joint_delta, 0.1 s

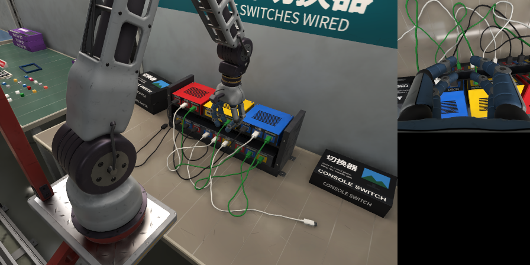R joints 9 20 122 0 39 -92, 692 -65 1008, -1 0 -100, 12 99 0, 23, tips 18 -20 147, 18 19 146, -18 20 147, -18 -20 147. Torso joints 464. Base. Camera 66 -386 1481, 66 46 -59, 58 -81 2

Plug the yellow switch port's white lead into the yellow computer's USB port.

R562508501500491533501t500500500i500500500m500500500r500500500 B500500500
